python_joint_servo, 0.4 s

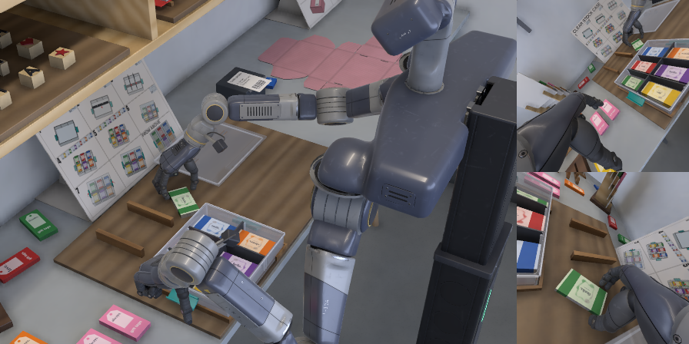R joints 14 59 -64 55 65 -56 -25, 618 -11 36, 0 0 -100, 58 81 0, 58, tips 15 9 125, 24 83 125, 6 83 125, -10 40 66, -22 39 60. L joints 96 42 -48 115 69 -105 -28, 341 402 175, 0 0 -100, -94 34 0, 96, tips 15 12 123, 23 -105 125, 6 -107 125, -10 -40 67, -21 -39 59. Torso joints 590. Base. Camera -250 1098 1188, 39 -68 -62, -87 -50 0
right.servo_j([0.251, 1.027, -1.120, 0.965, 1.139, -0.983, -0.444])
right.gripper.move(0.058)
right.move_thumb(0.015, 0.009, 0.125)
right.move_index(0.024, 0.083, 0.125)
right.move_middle(0.006, 0.083, 0.125)
right.move_ring(-0.010, 0.040, 0.066)
right.move_little(-0.022, 0.039, 0.060)
left.servo_j([1.671, 0.732, -0.837, 2.005, 1.201, -1.826, -0.481])
left.gripper.move(0.096)
left.move_thumb(0.015, 0.012, 0.123)
left.move_index(0.023, -0.105, 0.125)
left.move_middle(0.006, -0.107, 0.125)
left.move_ring(-0.010, -0.040, 0.067)
left.move_little(-0.021, -0.039, 0.059)
torso.move(0.590)
base.move(0.000, 0.000, 0.000)

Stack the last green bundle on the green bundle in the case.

right.servo_j([0.244, 1.015, -1.119, 0.949, 1.137, -0.967, -0.457])
right.gripper.move(0.045)
right.move_thumb(0.015, 0.016, 0.125)
right.move_index(0.024, 0.074, 0.125)
right.move_middle(0.006, 0.074, 0.125)
right.move_little(-0.021, 0.039, 0.060)
left.move_thumb(0.015, 0.012, 0.124)
left.move_index(0.023, -0.106, 0.124)
left.move_ring(-0.010, -0.040, 0.066)
